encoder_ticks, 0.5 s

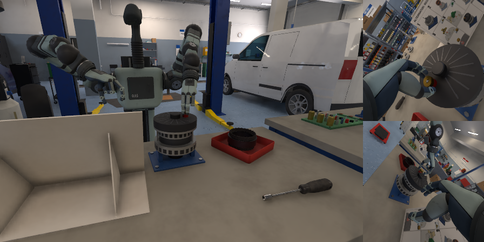R joints 150 48 42 107 21 -36 -73, 486 -139 240, 10 20 -98, 40 89 22, 57, tips 12 5 104, 20 74 105, 6 74 105, -8 34 55. L joints 153 13 22 101 12 -17 -20, 563 115 199, 3 -4 -100, -93 35 -4, 35, tips 13 -15 105, 20 -63 106, 5 -63 105, -8 -34 55. Torso joints 622. Base. Camera 1184 -105 384, -90 29 -33, 31 95 1
3757,2595,2526,3261,2281,1636,1221,57,12,5,104,20,74,105,6,74,105,-8,34,55,3794,2197,2302,3202,2186,1857,1816,35,13,-15,105,20,-63,106,5,-63,105,-8,-34,55,622,0,0,2048

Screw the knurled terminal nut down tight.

3757,2595,2527,3261,2281,1635,1221,57,12,4,104,20,74,105,6,74,105,-8,34,55,3802,2138,2335,3194,2307,1850,1986,35,13,-15,105,20,-63,106,6,-64,105,-8,-34,55,622,0,0,2048
